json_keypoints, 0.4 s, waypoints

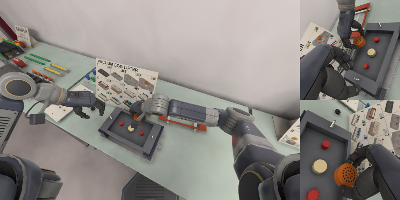R 408 61 137, 0 0 -100, 67 74 0, 44, tips 15 18 124, 24 77 125, 6 77 125, -10 42 56, -22 42 51. L 357 240 254, 0 0 -100, -42 91 0, 38, tips 15 -20 125, 24 -73 125, 6 -74 125, -10 -40 66, -21 -39 60. Base. Head 0 52. Camera 108 1 675, 61 0 -79, 0 -100 0
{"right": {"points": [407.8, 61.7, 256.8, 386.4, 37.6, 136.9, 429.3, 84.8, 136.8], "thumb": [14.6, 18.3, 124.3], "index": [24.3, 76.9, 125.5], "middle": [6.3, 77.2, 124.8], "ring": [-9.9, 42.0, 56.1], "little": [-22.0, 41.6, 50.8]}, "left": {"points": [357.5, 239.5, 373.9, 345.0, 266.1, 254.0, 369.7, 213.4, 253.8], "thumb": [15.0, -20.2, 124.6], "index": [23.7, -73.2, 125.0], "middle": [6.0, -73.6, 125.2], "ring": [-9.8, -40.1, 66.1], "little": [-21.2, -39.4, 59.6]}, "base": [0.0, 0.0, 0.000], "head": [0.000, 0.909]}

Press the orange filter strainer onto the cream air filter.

{"right": {"points": [377.0, 111.2, 233.1, 360.9, 92.7, 113.1, 393.1, 130.6, 113.2], "thumb": [15.9, 37.5, 120.3], "index": [22.9, 65.1, 123.5], "middle": [6.1, 67.4, 122.7], "ring": [-9.4, 40.7, 57.4], "little": [-21.2, 40.8, 52.1]}, "left": {"points": [357.5, 239.3, 373.7, 344.9, 265.9, 253.8, 369.7, 213.1, 253.7], "thumb": [15.0, -19.8, 124.7], "index": [23.8, -74.0, 125.0], "middle": [5.3, -73.7, 125.2], "ring": [-9.9, -40.1, 65.5], "little": [-21.8, -39.5, 59.1]}, "base": [-0.1, 0.3, -0.001], "head": [-0.001, 0.907]}
